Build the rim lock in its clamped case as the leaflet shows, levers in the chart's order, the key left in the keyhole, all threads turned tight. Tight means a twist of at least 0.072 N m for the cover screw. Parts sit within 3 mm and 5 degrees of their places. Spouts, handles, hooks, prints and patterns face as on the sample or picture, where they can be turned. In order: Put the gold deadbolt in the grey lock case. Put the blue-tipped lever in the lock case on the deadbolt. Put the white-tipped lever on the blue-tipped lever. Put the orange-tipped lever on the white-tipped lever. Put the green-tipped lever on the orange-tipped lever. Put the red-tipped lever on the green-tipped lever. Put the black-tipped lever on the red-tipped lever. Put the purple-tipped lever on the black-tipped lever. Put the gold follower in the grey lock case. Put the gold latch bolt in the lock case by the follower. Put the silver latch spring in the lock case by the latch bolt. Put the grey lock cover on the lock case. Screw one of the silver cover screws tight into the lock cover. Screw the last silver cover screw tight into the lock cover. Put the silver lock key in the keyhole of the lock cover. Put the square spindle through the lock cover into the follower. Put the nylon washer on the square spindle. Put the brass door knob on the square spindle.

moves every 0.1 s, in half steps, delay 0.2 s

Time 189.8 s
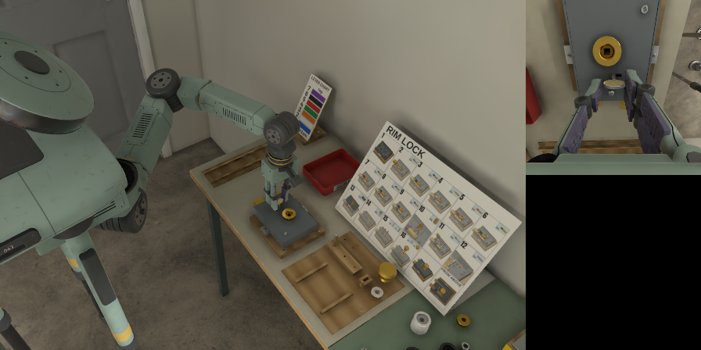C546 R510754477497600498416497445030e434697525

R498500499
hold
hold
R500500500500500500508
hold
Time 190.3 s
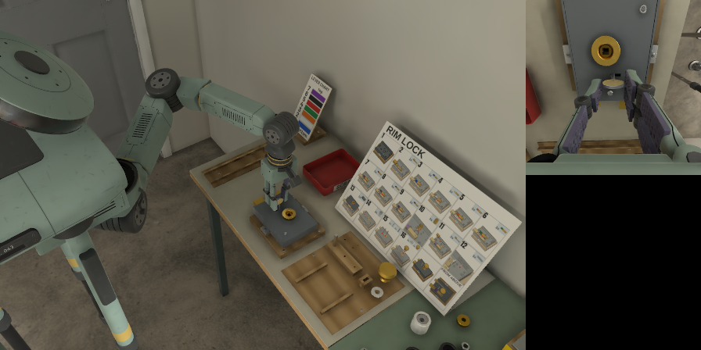C546 R510754477497600498416497445030e434697525

hold
hold
R500496500
R500490500
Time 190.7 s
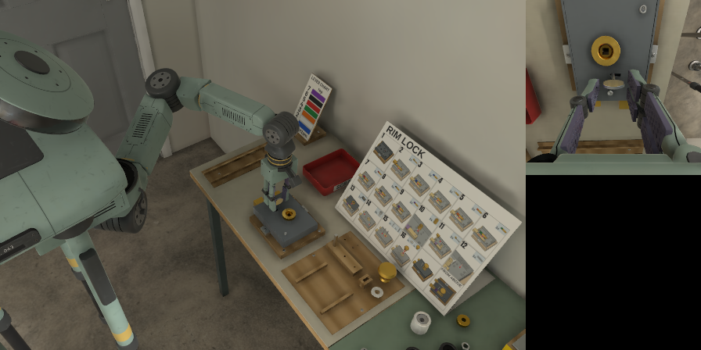C546 R510754476497600498416497445038e434697525

R500484500
R500478500
R502476501
R502480501
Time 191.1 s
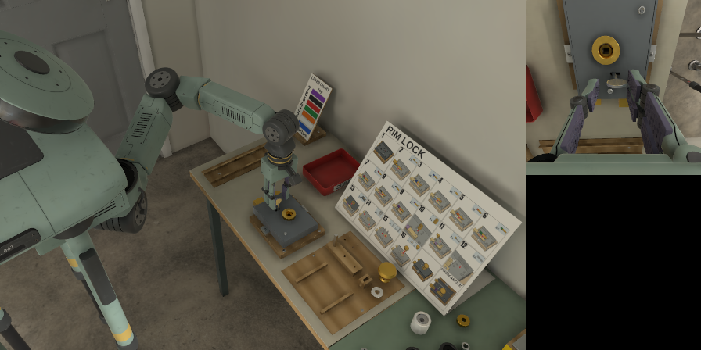C546 R509751477497600498416497445038e434696525

R500488500
hold
hold
R498496499501500498500
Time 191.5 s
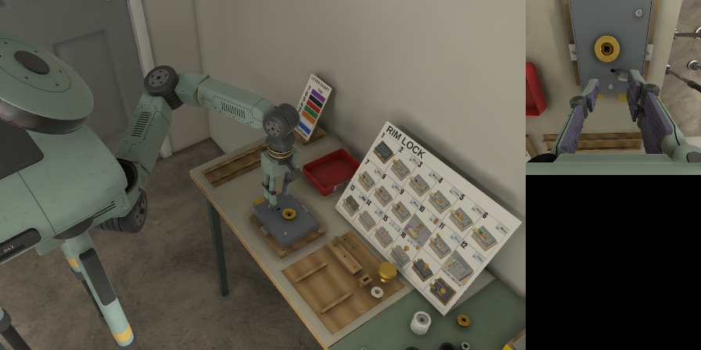C546 R510747477498600498416497445038e434695524

R496492498502500494500
R493494495507500490500
R490498493508500486500
R488502493509500484500
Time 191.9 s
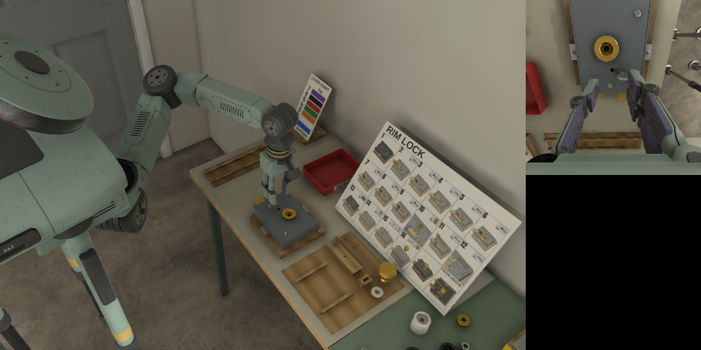C546 R509746476501600500416500445038e432693525

R487504495510500482500
R488504493510500481500
R486504492510500482500
R486502492511500483500
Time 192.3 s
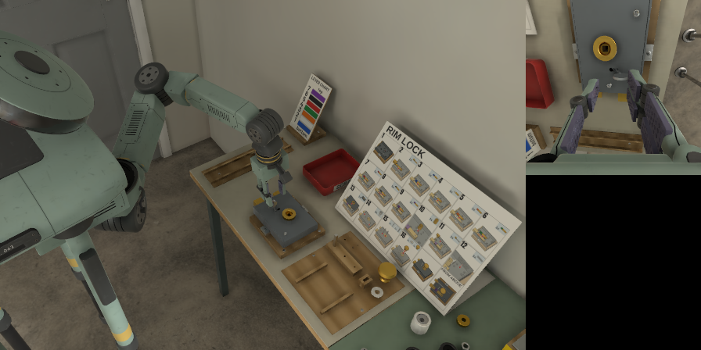C546 R506747475513599507417515446038e426692525

R488502493511500483500
R488502493509500484500
R489502495507500488500
R491502496506500492500
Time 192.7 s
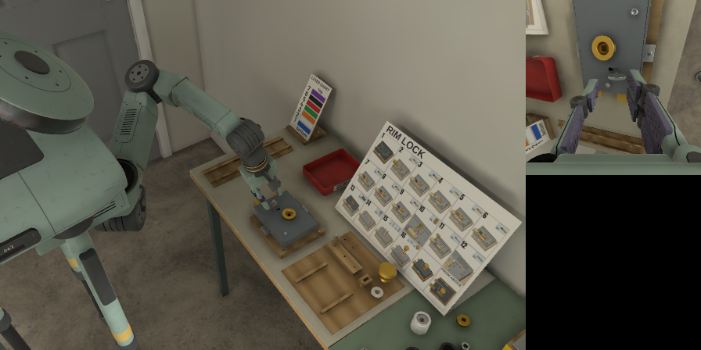C546 R504748473526595515420530448038e421690525

R496502498503500493500
hold
R500500500
hold
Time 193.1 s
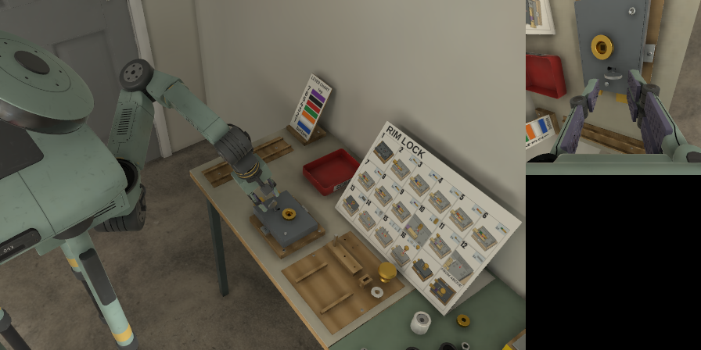C546 R502748472533593519423538449038e418690525

hold
R502508501
R504518502502500501500
R507522503
R508522506
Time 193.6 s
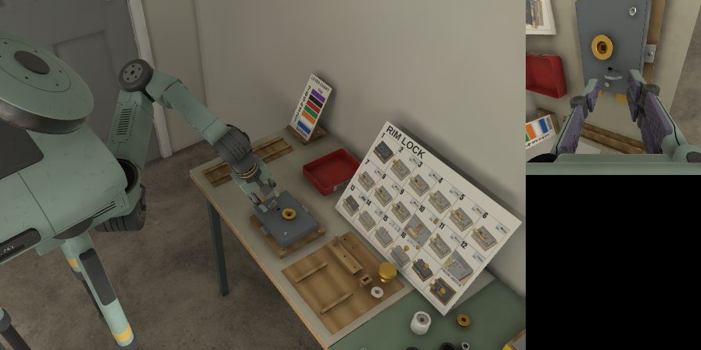C546 R502749472533593519423538449038e419690525

R507520505
R506514502
R502508501
hold
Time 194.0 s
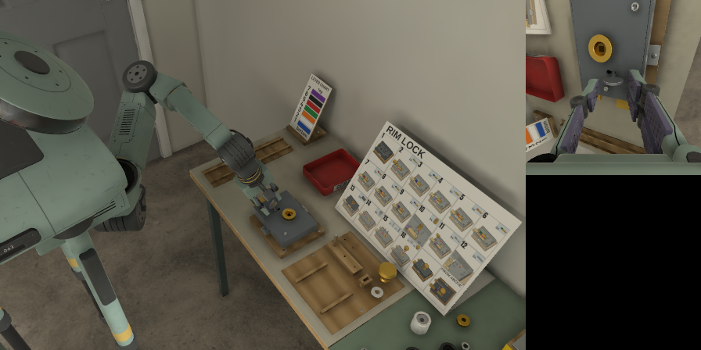C546 R504754473532593520423538449038e421692526

R500500500
R500500500500500500483
hold
R500500500
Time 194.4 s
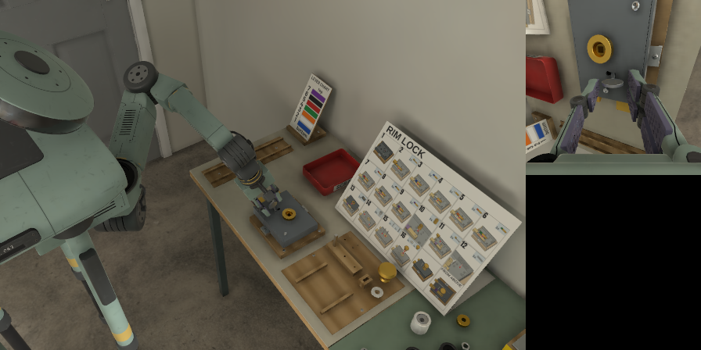C546 R504754473532593519423538449038e421692526

hold
hold
hold
R500500500500500500492
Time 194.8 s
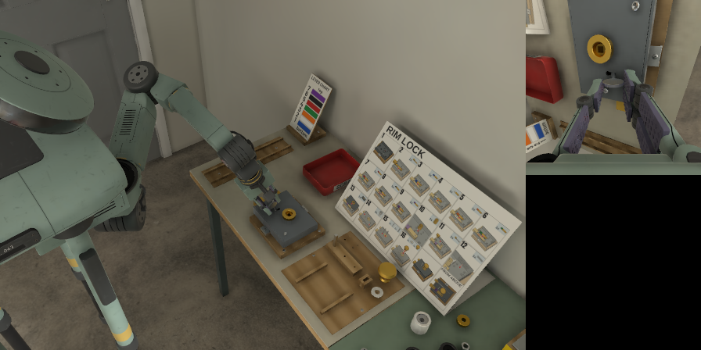C546 R504754473532593520423538449026e421692526

hold
hold
hold
R500500500500500500504
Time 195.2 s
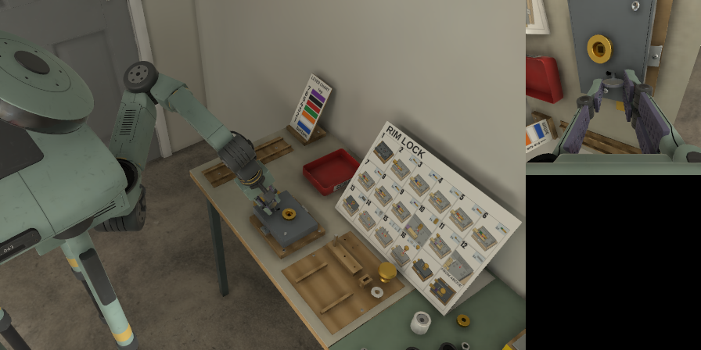C546 R504754473532593520423538449026e421692526

hold
hold
R502498501497500501500
R504498502496500505500
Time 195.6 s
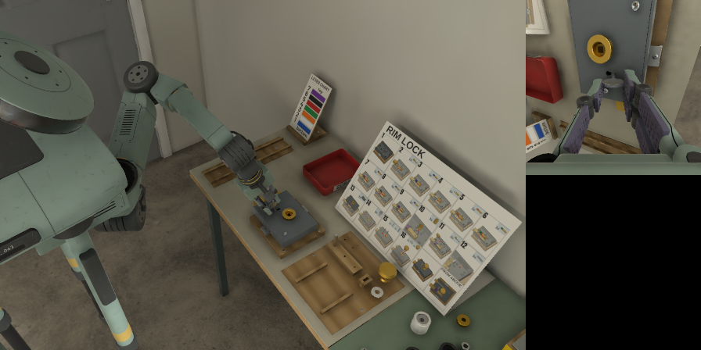C546 R504754473532593520423538449026e421692526

R506498502496500509500
R506498502495500511500
R506498502493500512500
R505498504493502512500
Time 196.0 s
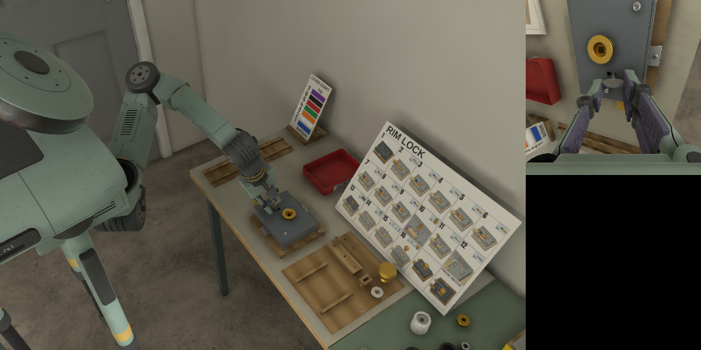C546 R505754474526595516420531448026e423692526

R507498503493502512500
R507496503493500512500
R507496505493500512500
R505498504493500512500
